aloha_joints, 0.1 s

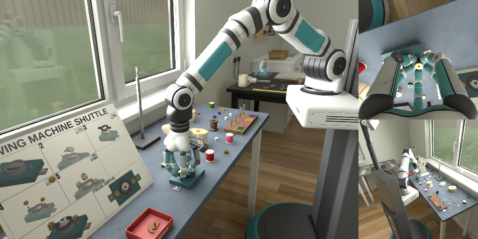R joints -37 49 82 0 49 35, 557 377 53, 0 0 -100, 100 2 0, 24, tips 0 -20 147, 20 -7 147, 13 16 147, -11 16 146, -19 -6 147. Torso joints 637. Base. Camera 403 1086 506, 20 -91 -35, -98 -20 -3
[-0.646, 0.860, 1.435, 0.005, 0.847, 0.619, 0.15, 0.000, -0.020, 0.147, 0.020, -0.007, 0.147, 0.013, 0.016, 0.147, -0.011, 0.016, 0.146, -0.019, -0.006, 0.147, 0.637, 0.000, 0.000, 0.000]

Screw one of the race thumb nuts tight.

[-0.648, 0.862, 1.431, 0.003, 0.850, 0.168, 0.16, 0.000, -0.021, 0.146, 0.020, -0.007, 0.147, 0.012, 0.017, 0.147, -0.012, 0.016, 0.147, -0.019, -0.005, 0.147, 0.637, 0.000, 0.000, 0.000]
